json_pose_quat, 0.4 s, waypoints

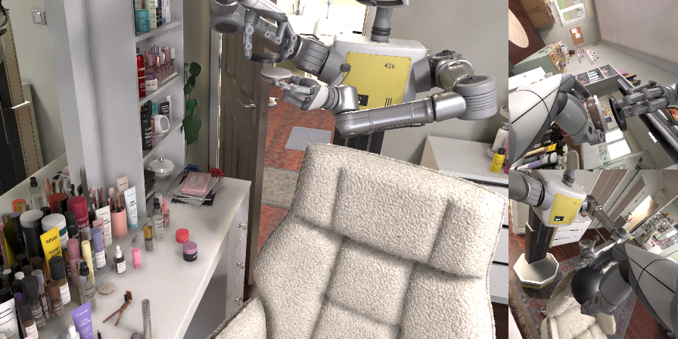R 567 -327 684, 0 2 -100, -41 91 2, 74, tips 11 5 134, 26 94 136, 7 96 135, -11 46 60. L 562 -291 624, 10 -93 34, -100 -8 6, 49, tips 12 -9 134, 16 -98 136, 7 -49 67, -12 -47 60. Camera 1656 -189 921, -88 -12 -45, -16 98 6
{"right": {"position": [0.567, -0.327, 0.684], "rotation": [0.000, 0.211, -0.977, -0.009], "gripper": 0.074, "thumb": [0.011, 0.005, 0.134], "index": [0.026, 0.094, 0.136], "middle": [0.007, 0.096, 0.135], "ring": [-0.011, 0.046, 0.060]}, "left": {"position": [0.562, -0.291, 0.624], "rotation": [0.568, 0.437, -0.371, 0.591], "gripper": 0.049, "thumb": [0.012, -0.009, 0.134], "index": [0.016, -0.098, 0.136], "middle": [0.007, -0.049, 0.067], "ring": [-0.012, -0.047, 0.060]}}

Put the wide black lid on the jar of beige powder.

{"right": {"position": [0.563, -0.299, 0.671], "rotation": [0.002, 0.223, -0.975, -0.009], "gripper": 0.058, "thumb": [0.013, 0.045, 0.128], "index": [0.024, 0.074, 0.134], "middle": [0.007, 0.076, 0.132]}, "left": {"position": [0.560, -0.291, 0.625], "rotation": [0.570, 0.435, -0.370, 0.590], "gripper": 0.033, "thumb": [0.016, -0.055, 0.123], "index": [0.020, -0.052, 0.129], "middle": [0.007, -0.048, 0.068]}}
